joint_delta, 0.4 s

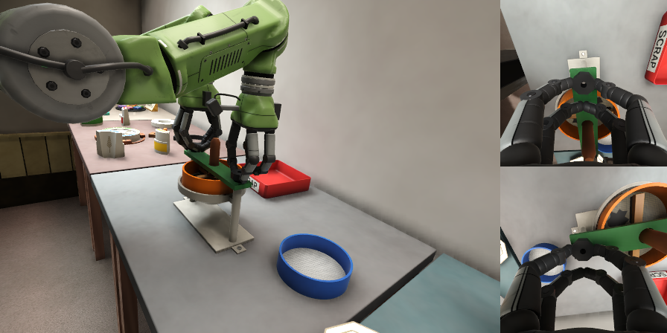R joints -14 -28 87 52 122 145 52, 452 -107 165, 0 0 -100, 11 99 0, 24, tips 19 -20 146, 18 19 146, -18 5 141, -18 -5 141. L joints -20 -24 73 69 105 165 -59, 426 72 165, 0 0 -100, 100 -7 0, 24, tips 18 20 146, 18 -20 146, -18 -5 140, -18 5 140. Torso joints 806. Base. Camera 161 -502 355, 56 75 -34, 82 -56 11

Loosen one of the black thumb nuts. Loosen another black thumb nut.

R478494512491508489037485t500528486i500461479m500478487r500522487 L515535480489492507981485t500472486i500539479m500521488r500479488 B500500500
